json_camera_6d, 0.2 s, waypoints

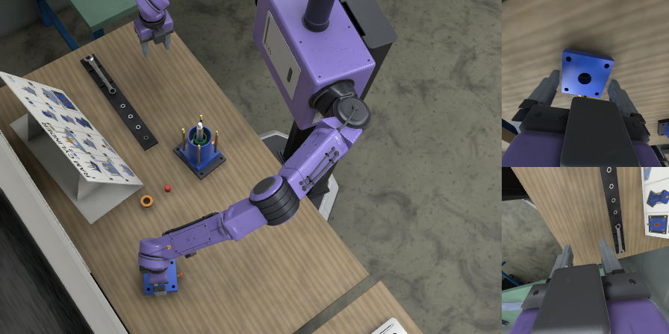R -268 -338 1693, -9 41 91, -89 38 -25, 52. L -251 293 1646, -9 40 91, -12 -91 39, 94. Base. Camera 1688, 9 -41 -91
{"right": {"position": [-0.268, -0.338, 1.693], "rotation": [0.451, 0.829, -0.330, -0.888, 0.382, -0.255], "gripper": 0.052}, "left": {"position": [-0.251, 0.293, 1.646], "rotation": [-0.989, 0.076, -0.130, -0.122, -0.911, 0.393], "gripper": 0.094}, "base": [0.000, 0.000, 0.000]}

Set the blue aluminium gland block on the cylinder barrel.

{"right": {"position": [-0.268, -0.338, 1.693], "rotation": [0.451, 0.829, -0.330, -0.888, 0.382, -0.255], "gripper": 0.052}, "left": {"position": [-0.252, 0.299, 1.659], "rotation": [-0.989, 0.075, -0.130, -0.121, -0.911, 0.394], "gripper": 0.094}, "base": [0.000, 0.000, 0.000]}
